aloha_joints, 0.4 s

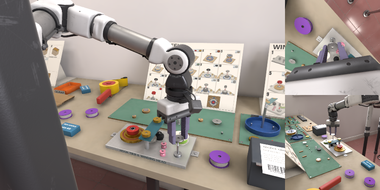R joints -24 103 105 127 88 70 35, 544 -232 73, 0 -1 -100, -69 73 0, 33. Torso joints 647. Base. Camera 44 -266 411, 89 24 -38, 24 -97 -5
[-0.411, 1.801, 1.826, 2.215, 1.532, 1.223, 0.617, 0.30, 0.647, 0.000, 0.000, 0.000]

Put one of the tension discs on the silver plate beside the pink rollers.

[-0.408, 1.794, 1.839, 2.213, 1.545, 1.217, 0.616, 0.00, 0.647, 0.000, 0.000, 0.000]
